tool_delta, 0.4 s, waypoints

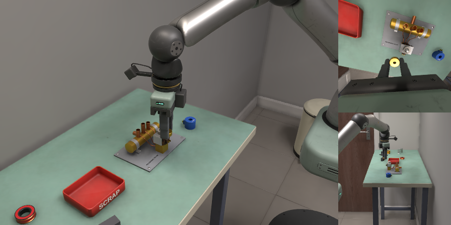R -5 458 672, 0 100 0, 24 0 97, 27. Camera 560, 0 52 86, 100 0 0

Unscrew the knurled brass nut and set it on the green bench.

R477464541500500532473
